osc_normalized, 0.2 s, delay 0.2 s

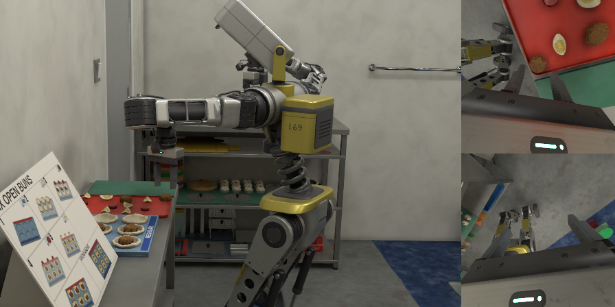R 275 -280 1135, 0 0 -100, -1 -100 0, 110. L 319 218 920, 0 0 -100, 100 5 0, 49. Camera -813 1714 1429, 50 -84 -21, -86 -52 3

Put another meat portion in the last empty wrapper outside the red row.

[0.000, 0.000, 0.000, 0.000, 0.000, 0.000, -1.00, 0.001, 0.001, -0.048, 0.007, 0.001, -0.004, 0.11]
